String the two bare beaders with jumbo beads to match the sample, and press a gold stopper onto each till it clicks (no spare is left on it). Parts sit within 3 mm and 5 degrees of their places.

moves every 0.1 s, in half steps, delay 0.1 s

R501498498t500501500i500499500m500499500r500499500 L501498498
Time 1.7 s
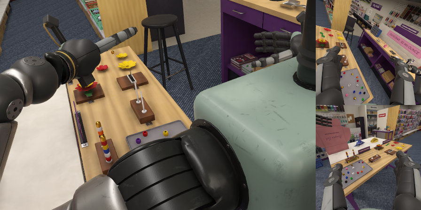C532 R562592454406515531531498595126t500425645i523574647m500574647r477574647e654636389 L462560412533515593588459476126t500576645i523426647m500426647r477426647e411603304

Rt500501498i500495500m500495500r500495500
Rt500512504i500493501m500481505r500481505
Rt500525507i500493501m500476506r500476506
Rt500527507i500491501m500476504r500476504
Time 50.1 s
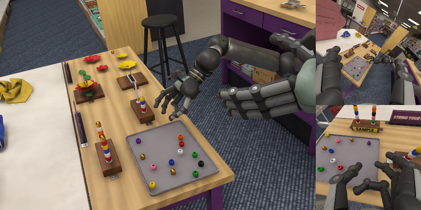C532 R492648468434562457442496582030t500476645i523549647m500523647r477478598e606633508 L534560363436515575565459564126t500576645i523426647m500426647r477426647e601603264

R533518437500464497500e489478517
R535518441501468498500e489480514
R532514448501474498500e491482511
R522508464501484498500e493488505
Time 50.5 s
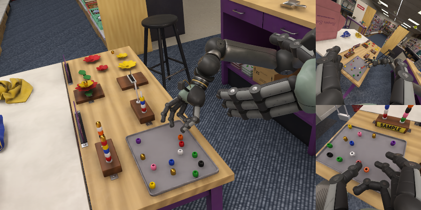C532 R499652454448564443424496565030t500476645i523549647m500523647r477478598e604629511 L534560363436515575565459564126t500576645i523426647m500426647r477426647e601603264

R512506482498492499500
hold
R503498500500500500500
hold
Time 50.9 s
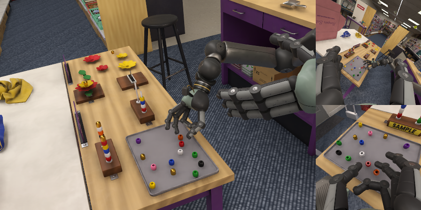C532 R501653450452564440420497561030t500476645i523549647m500523647r477478598e604629511 L534560363436515575565459564126t500576645i523426647m500426647r477426647e601603264

hold
R497506495
R493516489
R493522489
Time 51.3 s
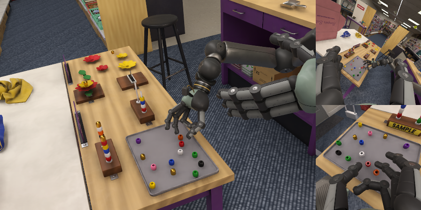C532 R501654450452564441421497561030t500476645i523549647m500523647r477478598e603629510 L534560363436515575565459564126t500576645i523426647m500426647r477426647e601603264

R495524493
R498524496
R501520498
R503510500
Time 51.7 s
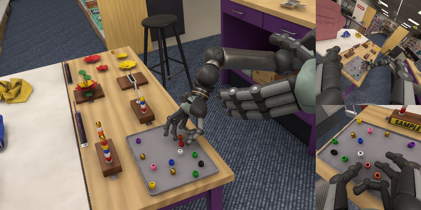C532 R499660448452564440421497561030t500476645i523549647m500523647r477478598e604631509 L534560363436515575565459564126t500576645i523426647m500426647r477426647e601603264

hold
hold
R502498501
Rt500507500m500496500
Rm500497501
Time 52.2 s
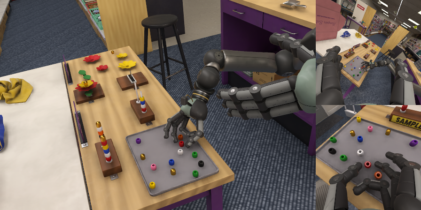C532 R499661448452564441421497561029t500476645i523549647m500522647r477478598e604631508 L534560363436515575565459564126t500576645i523426647m500426647r477426647e601603264

Rt500507500m500497501
Rm500497501
Rm500496501
Rm500496500
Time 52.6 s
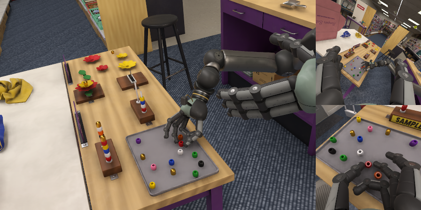C532 R499661448452564441421497561018t500483645i523549647m500519648r477478598e604631509 L534560363436515575565459564126t500576645i523426647m500426647r477426647e601603264

Rt500501500m500495500
Rm500494499
Rm500494499
Rm500493498
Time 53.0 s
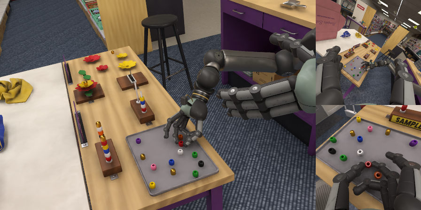C532 R499661448452564441421497561014t500483645i523549647m500514648r477478598e604631509 L534560363436515575565459564126t500576645i523426647m500426647r477426647e601603264

Rt500502500
Rt500504499m500494498
Rt500505499
R503496500t500506498
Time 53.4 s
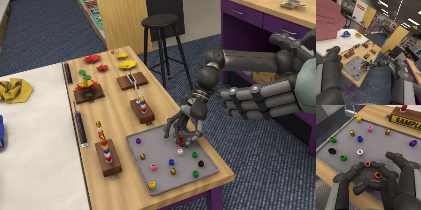C532 R499661448452564441421497561013t500483645i523549647m500513648r477478598e604631509 L534560363436515575565459564126t500576645i523426647m500426647r477426647e601603264

R502482501t500507498
R499464504
R490446515
R479438532500502500500e472458521
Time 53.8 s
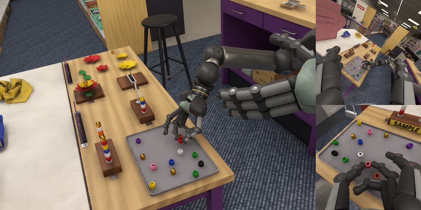C532 R499654449452564441421497561013t500484645i523549647m500514648r477478598e602629510 L534560363436515575565459564126t500576645i523426647m500426647r477426647e601603264

R465438549500508500500e473448530
R458444561500514500500e475452524
R452448572500520500500
R449452575500524500500
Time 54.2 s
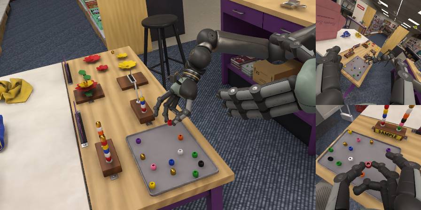C532 R490642462446564445427497568013t500484645i523549647m500514648r477478598e597619515 L534560363436515575565459564126t500576645i523426647m500426647r477426647e601603264

R448454576500526500500
R448454574500526500500
R448456574502524501500
R448458574502524501500
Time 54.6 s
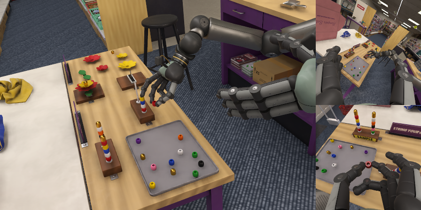C532 R478632479437564456441497580013t500484645i523549647m500514648r477478598e592612516 L534560363436515575565459564126t500576645i523426647m500426647r477426647e601603264

R449462572502522501500
R454466566500518500500
R466474552500514500500
R478482534502508501500
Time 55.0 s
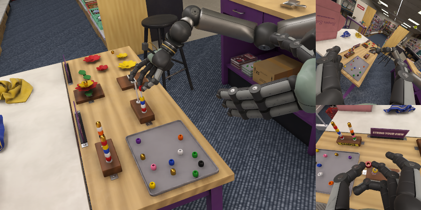C532 R468625493432564465452497588013t500484645i523549647m500514648r477478598e586604515 L534560363436515575565459564126t500576645i523426647m500426647r477426647e601603264

R492492516
hold
hold
R503498500500502500500
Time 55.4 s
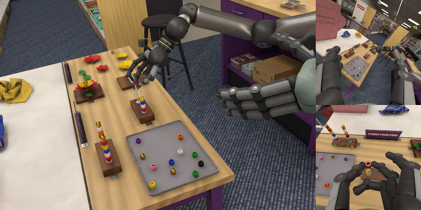C532 R466625495431564466453497588013t500484645i523549647m500514648r477478598e585603515 L534560363436515575565459564126t500576645i523426647m500426647r477426647e601603264

hold
hold
R507510501
R514522501
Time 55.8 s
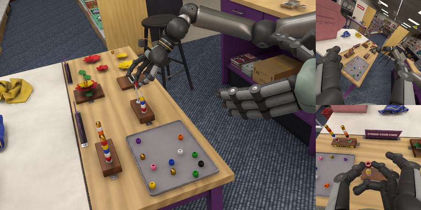C532 R466625495431564466454497589013t500484645i523549647m500514648r477478598e586603515 L534560363436515575565459564126t500576645i523426647m500426647r477426647e601603264

R513528503
R507524501
R503524500
R501522498
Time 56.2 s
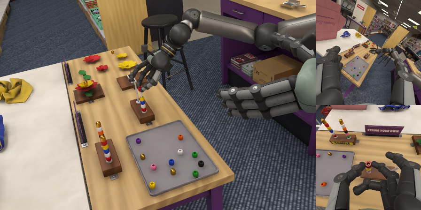C532 R468631495431564466454497589013t500484645i523549647m500514648r477478598e588607515 L534560363436515575565459564126t500576645i523426647m500426647r477426647e601603264

R501524498
R503524500
R503514500
hold
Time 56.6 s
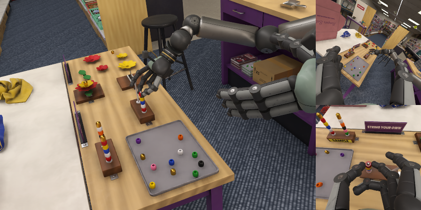C532 R468636495431564466454497589013t500484645i523549647m500515648r477478598e589609515 L534560363436515575565459564126t500576645i523426647m500426647r477426647e601603264

hold
Rt500494500m500504500
Rt500496499
Rt500496498m500503499
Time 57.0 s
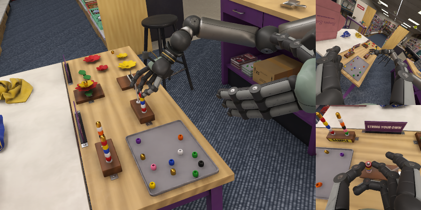C532 R468636495431564466454497589017t500482645i523549647m500517648r477478598e589609515 L534560363436515575565459564126t500576645i523426647m500426647r477426647e601603264

Rt500495499m500503499
Rt500493500m500503499
Rt500495501m500504499
Rm500504500
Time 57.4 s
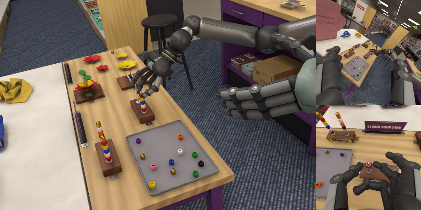C532 R468636495431564466454497589026t500477644i523549647m500520647r477478598e589609515 L534560363436515575565459564126t500576645i523426647m500426647r477426647e601603264

Rm500503500
hold
hold
R518496507
R537494512
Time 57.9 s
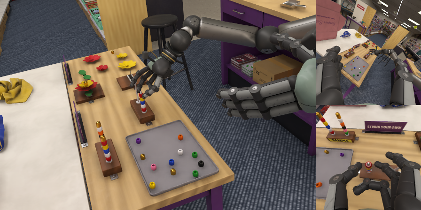C532 R468636495431564466454497589030t500476645i523549647m500523647r477478598e590609516 L534560363436515575565459564126t500576645i523426647m500426647r477426647e601603264

R559496497500498500500
R574504472
R576512448500498500500
R570518430
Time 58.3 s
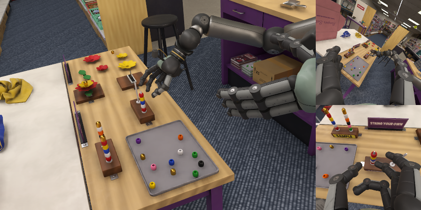C532 R481637493431564466453496588030t500475645i523549647m500523647r477478598e602615521 L534560363436515575565459564126t500576645i523426647m500426647r477426647e601603264

R560522420500496500500
R555524413498494499500e528528497
R548522413498494499500e521526494
R547522410
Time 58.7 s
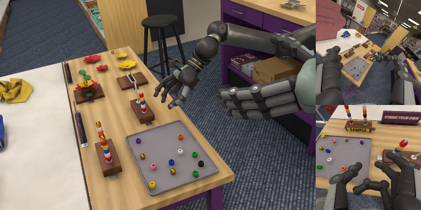C532 R493642475433565464451497587030t500475645i523549647m500523647r477478598e609622520 L534560363436515575565459564126t500576645i523426647m500426647r477426647e601603264

R546522408500496500500
R545522410500494500500
R545524410
R543524409500496500500
